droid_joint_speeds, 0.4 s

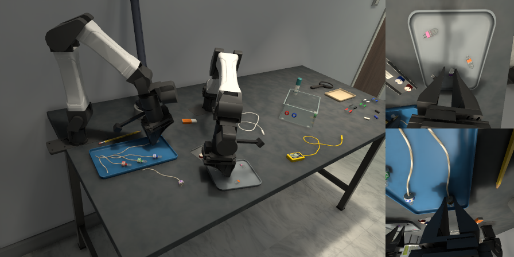R joints 55 -6 134 34 80 -30, 202 -80 19, 3 35 -94, -100 5 -1, 16. L joints 36 48 60 73 90 -84, 459 65 16, -1 0 -100, 87 -50 -1, 22. Camera 941 -508 634, -65 54 -54, 57 81 12

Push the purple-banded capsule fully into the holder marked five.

[0.00, 0.00, 0.01, -0.03, 0.00, 0.00, 0.85, 0.00, 0.00, 0.00, 0.00, 0.00, 0.00, 0.71]
